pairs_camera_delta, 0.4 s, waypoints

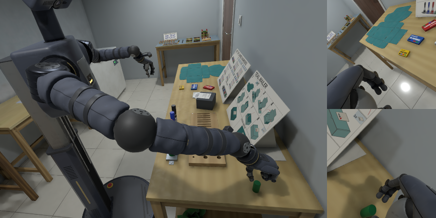R 342 244 628, 13 85 51, 99 -17 2, 33, tips 15 23 124, 24 71 125, 6 71 125, -10 40 66, -21 39 60. L -97 -254 1275, 13 84 52, -48 51 -71, 28, tips 15 -25 124, 23 -68 126, 6 -68 125, -10 -40 66, -22 -39 60. Base. Camera 657, -13 -85 -52

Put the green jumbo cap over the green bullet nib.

R: position x=+4 y=+26 z=+15 grip=-5 thumb thumb_x=+0 thumb_y=+5 thumb_z=+0 index index_x=+0 index_y=-4 index_z=+0 middle middle_x=+0 middle_y=-4 middle_z=+0 ring ring_x=+0 ring_y=+0 ring_z=-1 little little_x=+1 little_y=+0 little_z=+0 | L: position x=+0 y=+0 z=+0 grip=-1 thumb thumb_x=+0 thumb_y=+0 thumb_z=+0 index index_x=+0 index_y=+0 index_z=+0 middle middle_x=+0 middle_y=+1 middle_z=+0 ring ring_x=+0 ring_y=+0 ring_z=+0 little little_x=+0 little_y=+0 little_z=+0 | base forward=+0 left=+0 turn_left=+0.0
